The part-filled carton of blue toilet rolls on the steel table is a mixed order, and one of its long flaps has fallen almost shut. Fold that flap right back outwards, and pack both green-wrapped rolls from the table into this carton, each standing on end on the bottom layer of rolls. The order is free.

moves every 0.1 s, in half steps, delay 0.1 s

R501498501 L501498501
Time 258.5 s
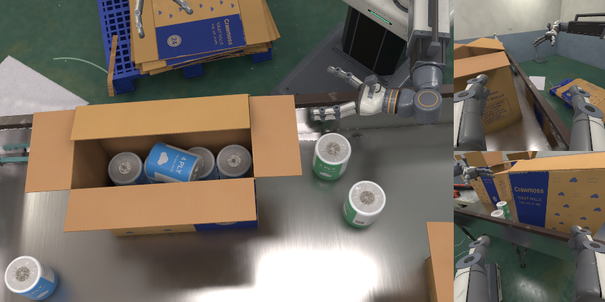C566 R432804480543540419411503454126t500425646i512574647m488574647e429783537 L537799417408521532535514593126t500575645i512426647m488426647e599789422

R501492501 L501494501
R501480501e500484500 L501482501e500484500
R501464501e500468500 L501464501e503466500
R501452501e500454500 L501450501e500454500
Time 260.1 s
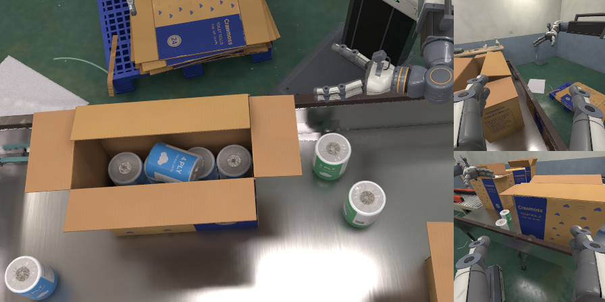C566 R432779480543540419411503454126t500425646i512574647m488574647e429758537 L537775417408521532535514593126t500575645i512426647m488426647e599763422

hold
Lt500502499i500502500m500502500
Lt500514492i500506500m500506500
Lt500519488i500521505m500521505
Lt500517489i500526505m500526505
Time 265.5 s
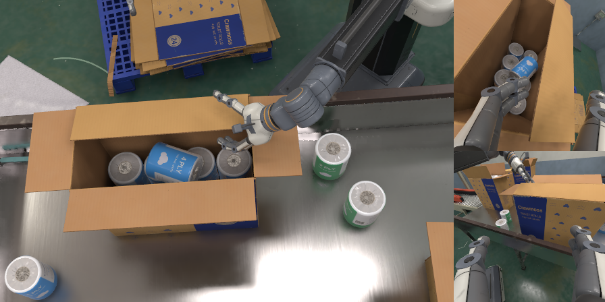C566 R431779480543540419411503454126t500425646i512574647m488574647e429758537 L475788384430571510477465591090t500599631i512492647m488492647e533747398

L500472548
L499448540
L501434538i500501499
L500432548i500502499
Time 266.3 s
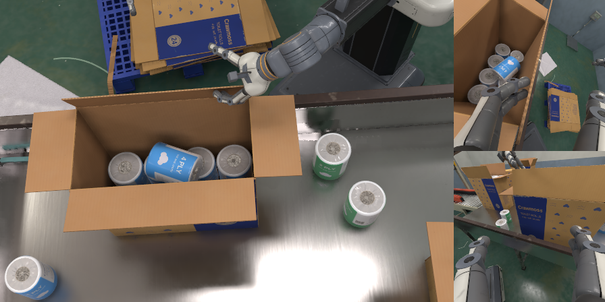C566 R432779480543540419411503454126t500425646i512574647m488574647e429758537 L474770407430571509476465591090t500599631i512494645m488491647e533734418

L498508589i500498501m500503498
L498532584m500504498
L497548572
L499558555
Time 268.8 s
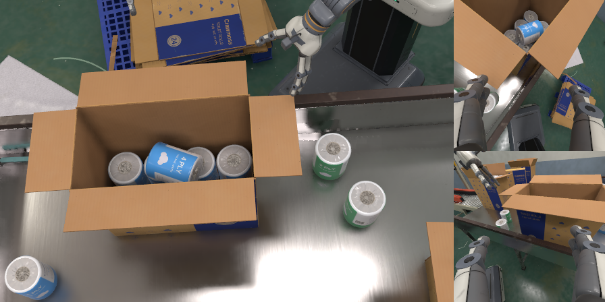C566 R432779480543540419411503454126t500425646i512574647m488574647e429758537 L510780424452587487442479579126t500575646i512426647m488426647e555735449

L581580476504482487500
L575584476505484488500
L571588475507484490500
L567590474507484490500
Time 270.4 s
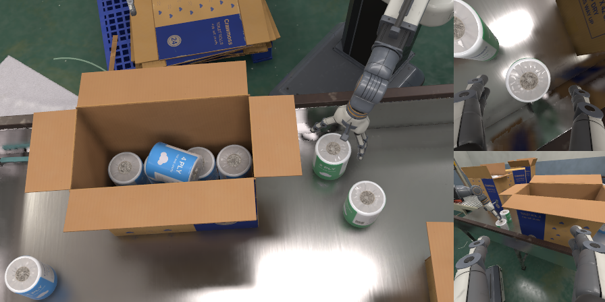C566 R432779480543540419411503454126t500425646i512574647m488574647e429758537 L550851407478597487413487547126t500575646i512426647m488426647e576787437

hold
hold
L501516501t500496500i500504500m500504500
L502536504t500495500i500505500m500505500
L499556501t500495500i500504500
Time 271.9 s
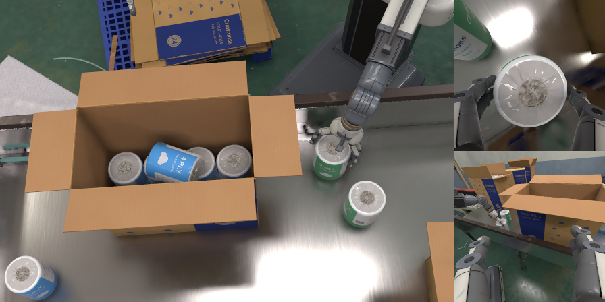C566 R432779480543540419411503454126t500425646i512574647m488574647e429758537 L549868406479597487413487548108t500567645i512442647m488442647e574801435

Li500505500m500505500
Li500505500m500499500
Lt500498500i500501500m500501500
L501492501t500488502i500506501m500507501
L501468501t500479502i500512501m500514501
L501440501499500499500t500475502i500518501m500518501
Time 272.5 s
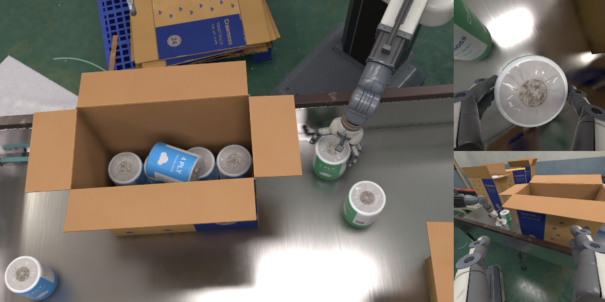C566 R432779480543540419411503454126t500425646i512574647m488574647e429758537 L549868406479597487413487548104t500566646i512445646m488444647e574800435

L500410500t500479501i500519500m500518500
L497390500t500479501i500521500m500520500
L497380500499502499500
L499380499
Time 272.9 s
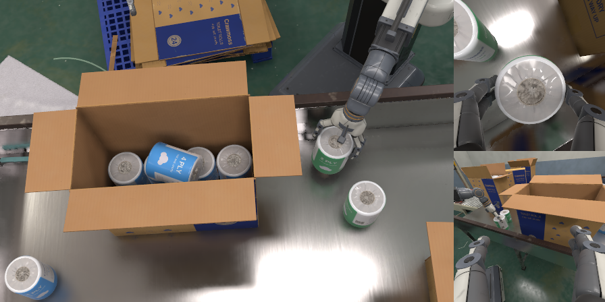C566 R432779480543540419411503454126t500425646i512574647m488574647e429758537 L549852406479597486413488548098t500561646i512446647m488445647e574787436

L497382497
L497382497500500497500
L497382497
L497382497499500499500
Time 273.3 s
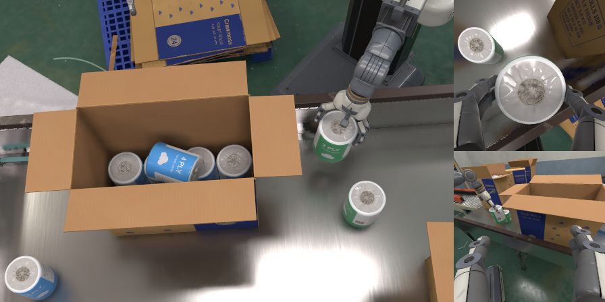C566 R432779480543540419411503454126t500425646i512574647m488574647e429758537 L548827406480597486413490549098t500561646i512446647m488445647e573768437

L496384496
L493384496499502499500
L490382496
L487382496499500499500
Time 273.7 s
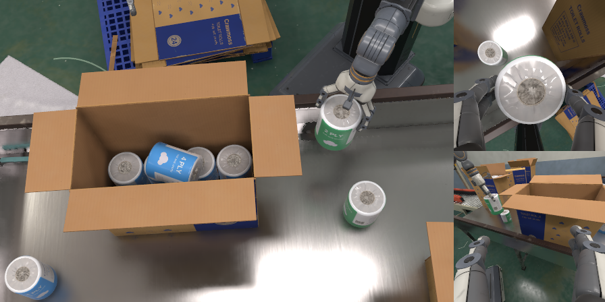C566 R432779480543540419411503454126t500425646i512574647m488574647e429758537 L547803405481597485413491549098t500561646i512446647m488445647e571749436

L481384497
L474386496
L466388493499502501500
L456394493
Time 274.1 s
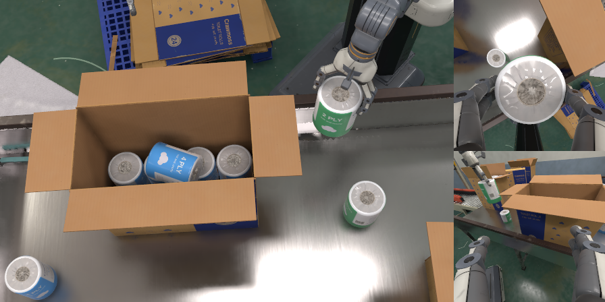C566 R432779480543540419411503454126t500425646i512574647m488574647e429758537 L543779404482597484413492549098t500561646i512446647m488445647e566730434

L442402493497500503500
L426414493497500503500
L410432492497502506500
L399450490496502507500
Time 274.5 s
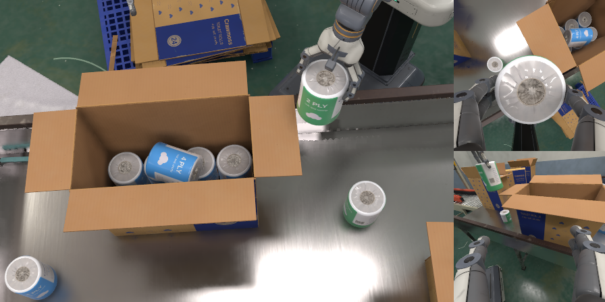C566 R432779480543540419411503454126t500425646i512574647m488574647e429758537 L531760402481597483414492550098t500561646i512446647m488445647e556713431

L392470489496500507500
L389486489498500509500
L389498489498500509500
L390506490498500509500
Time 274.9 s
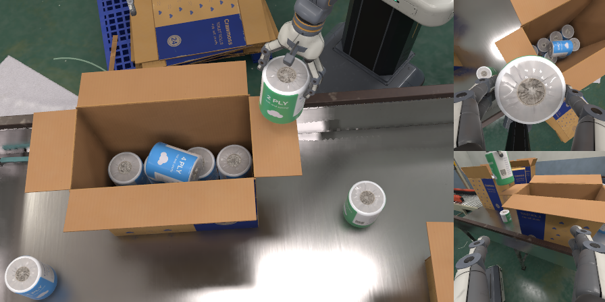C566 R432779480543540419411503454126t500425646i512574647m488574647e429758537 L508753400477595481414489550098t500561646i512446647m488445647e538706428

L390512490498500509500
L395514492498502509500
L415514493498502509500
L440510498496500507500
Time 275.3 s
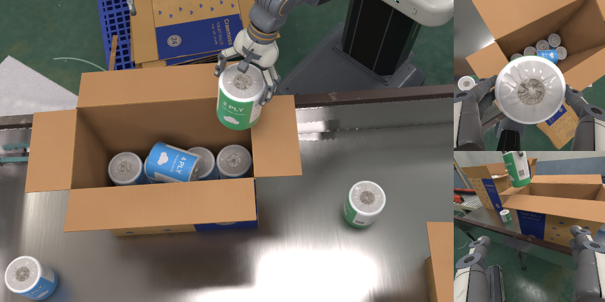C566 R431779480543540419411503454126t500425646i512574647m488574647e429758537 L485756398472594480415485551098t500561646i512446647m488445647e520709426

L470504500
hold
hold
hold
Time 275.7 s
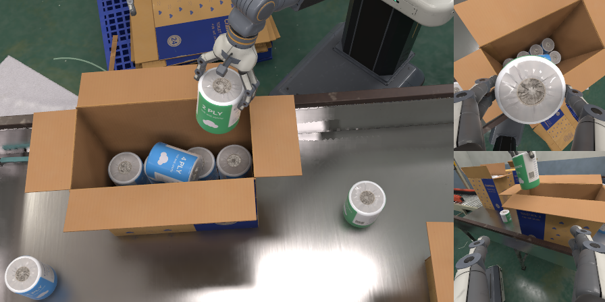C566 R431779480543540419411503454126t500425646i512574647m488574647e429758537 L476758397469593479415484551098t500561646i512446647m488445647e513710425

hold
L496522499500500497500
L490552496500500494500
L487576494500500492500
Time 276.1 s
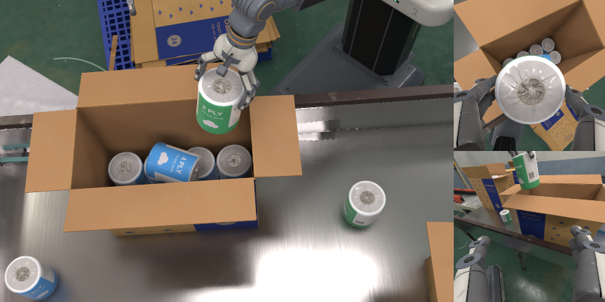C566 R432779480543540419411503454126t500425646i512574647m488574647e429758537 L476759397470593479415484551098t500561646i512446647m488445647e513712425

L488584492500498492500
L491586492501498493500
L494582492503498494500
L497578492503500494500
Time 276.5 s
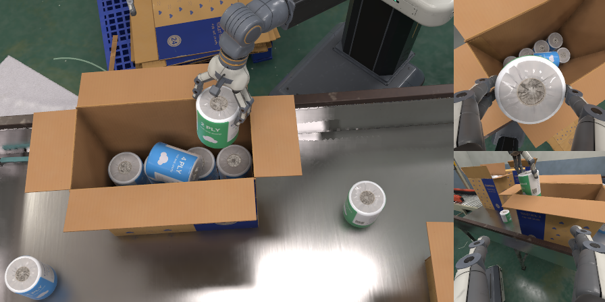C566 R431779480543540419411503454126t500425646i512574647m488574647e429758537 L473777395475595479414489550098t500561646i512446647m488445647e507726424

L497574495503500494500
L498574496504500496500
L500572497504498496500
L501572499504498496500
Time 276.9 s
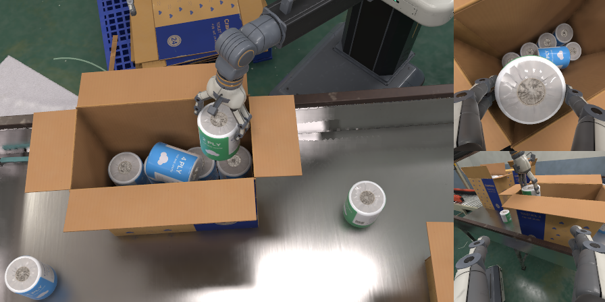C566 R431779480543540419411503454126t500425646i512574647m488574647e429758537 L472793394479596481414491550098t500561646i512446647m488445647e504739421

L501572501
L500572503504500498500
L503570503505500497500
L502564504
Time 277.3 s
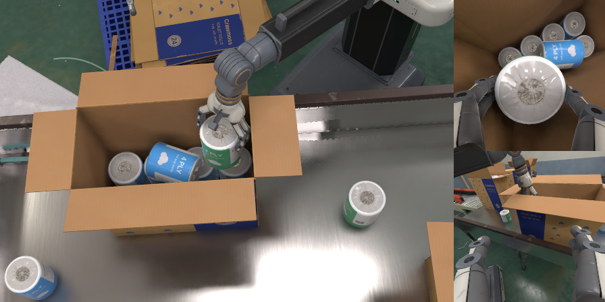C566 R431779480543540419411503454126t500425646i512574647m488574647e429758537 L471809394482597483413492549098t500561646i512446647m488445647e502753420

L502558507504498498500
L502552510
L503544508504500498500
L503538508
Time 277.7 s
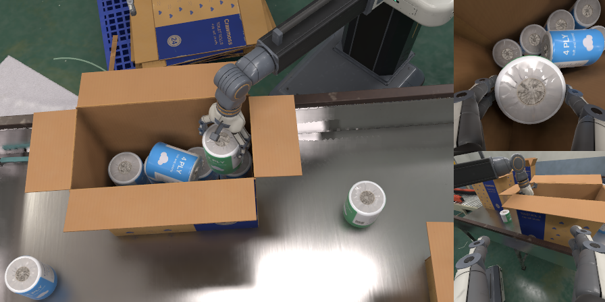C566 R431779480543540419411503454126t500425646i512574647m488574647e429758537 L471823395484598486412492548098t500561646i512446647m488445647e501763419

L502530507
L502526510503500500500
L502518507
L502508504
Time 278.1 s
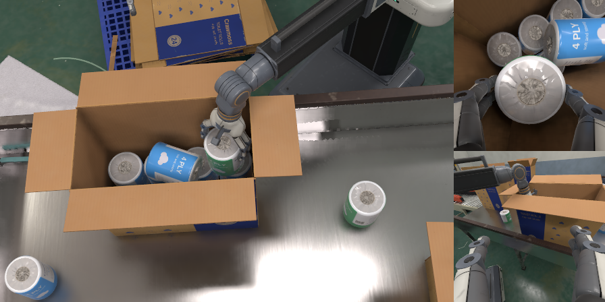C566 R431779480543540419411503454126t500425646i512574647m488574647e429758537 L471830397485598488413492548098t500561646i512446647m488445647e501770420

hold
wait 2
L503500500t500490501i500511500m500510500
Lt500499500i500500501m500500501
Lt500501500i500498500m500498500
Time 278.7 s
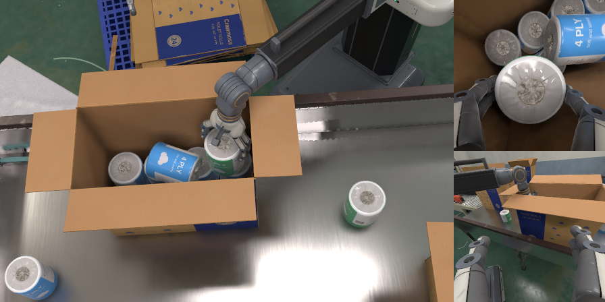C566 R431779480543540419411503454126t500425646i512574647m488574647e429758537 L471832397485598489413492548099t500561646i512446647m488445647e501771420

Lt500502500i500497500m500497500
Lt500503500i500497500m500497500
Lt500507500i500491500m500491500
Lt500505500m500490500
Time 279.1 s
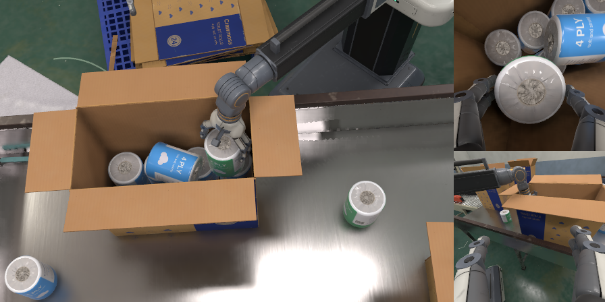C566 R431779480543540419411503454126t500425646i512574647m488574647e429758537 L471832397485598489413492548105t500564645i512443647m488442647e501771420

Lt500501500m500491499
hold
hold
L503484500
L503464494497500500500
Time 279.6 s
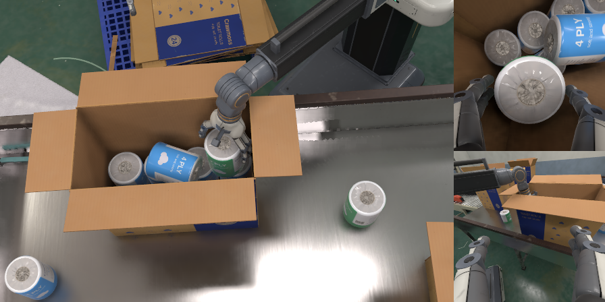C566 R431779480543540419411503454126t500425646i512574647m488574647e429758537 L471832397485598489413492548116t500567645i512435647m488433647e501771420

L504444490496500502500
L504434490496500502500
L504424490496500502500
L502412491495500503500m500498498
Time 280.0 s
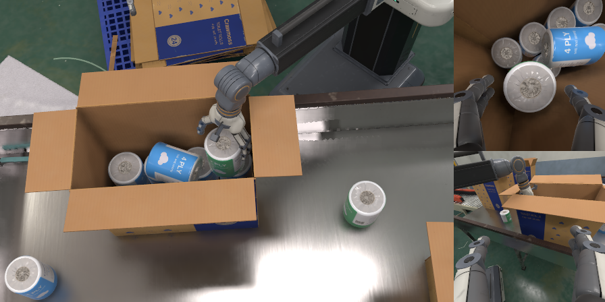C566 R431779480543540419411503454126t500425646i512574647m488574647e429758537 L471821395484598486413493548117t500568645i512435647m488433647e501764419

L504402496493500505500
L504394498493500505500
L507388501493500505500m500498499
L510386504495500506500
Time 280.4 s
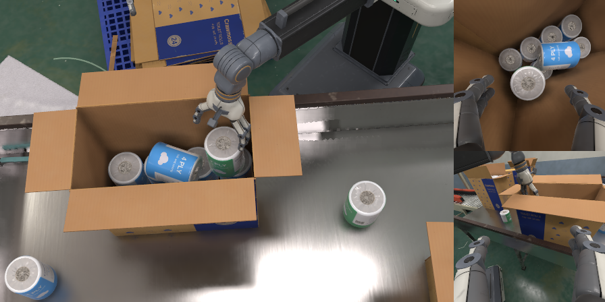C566 R431779480543540419411503454126t500425646i512574647m488574647e429758537 L471801394481597482413492549116t500568645i512435647m488434646e503748420

L510400507495502506500
L507420507497502506500m500499500
L505448507499500504500m500501501
L503472503
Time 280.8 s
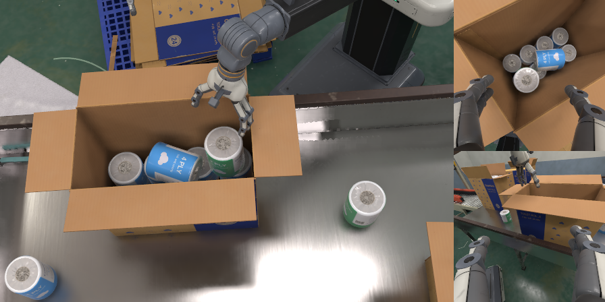C566 R432779480543540419411503454126t500425646i512574647m488574647e429758537 L472783395477595480414490550117t500568645i512435647m488432646e506732423

hold
Lm500501500
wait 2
L531496498499500501500t500508500i500491500m500492500
L561494495
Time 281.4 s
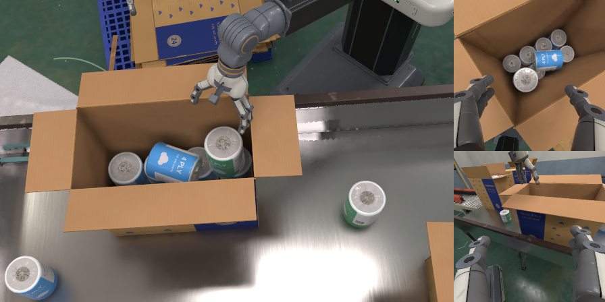C566 R431779480543540419411503454126t500425646i512574647m488574647e429758537 L472781395477595480414490550116t500568645i512435647m488434646e506729423

L592492494497498503500
L609490493497498506500
L617492492497500506500
L618496491497500506500
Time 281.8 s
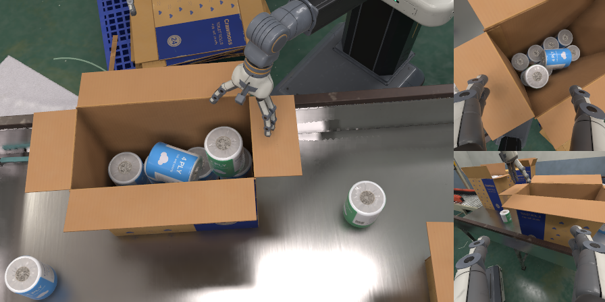C566 R431779480543540419411503454126t500425646i512574647m488574647e429758537 L489780393474594478414488549126t500576645i512426647m488426646e522729424

L617502489497498506500
L617506489496498504500
L614514489496498504500
L614522489496498504500
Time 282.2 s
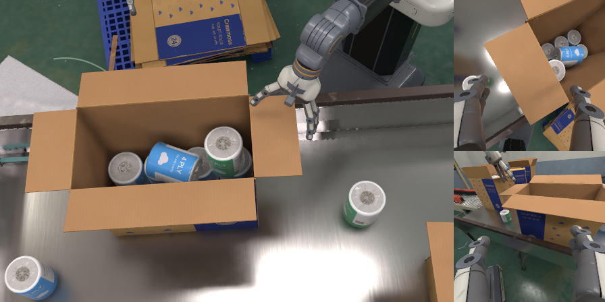C566 R432779480543540419411503454126t500425646i512574647m488574647e429758537 L512780390470592476414485549126t500576645i512426647m488426646e546732424

L611532487497498503500
L607540486496498502500
L600552485496498502500
L594562485493496502500
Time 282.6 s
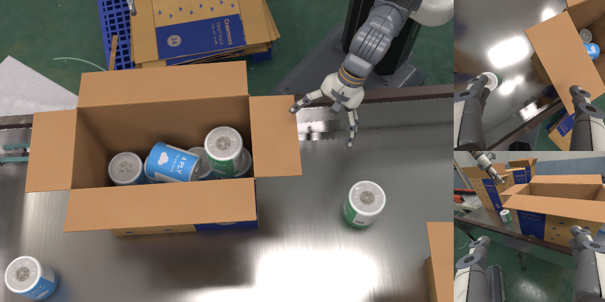C566 R432779480543540419411503454126t500425646i512574647m488574647e429758537 L535787387468591473414484548126t500576645i512426647m488426646e567739425

L587572484492496500500
L580580486493496499500
L573588485494494497500
L564592485493494496500
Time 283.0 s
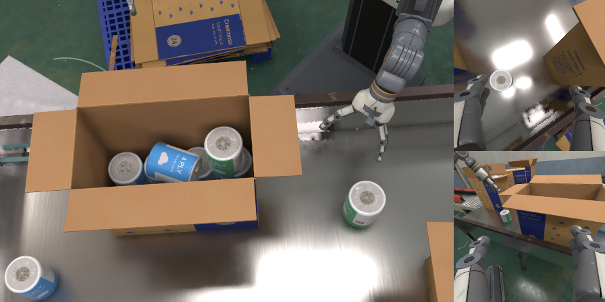C566 R432779480543540419411503454126t500425646i512574647m488574647e429758537 L553802383468589468413485547126t500576645i512426647m488426646e582752426

L557594484491494498500
L552598484491494498500
L546602485493494496500
L540604482493494496500
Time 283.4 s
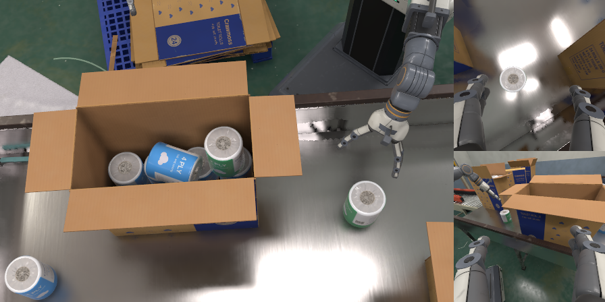C566 R432779480543540419411503454126t500425646i512574647m488574647e429758537 L565822379470588462411489544126t500576645i512426647m488426646e591769427

L531604480491496495500
L523600480490494496500
L510582482
L502560486496496499500
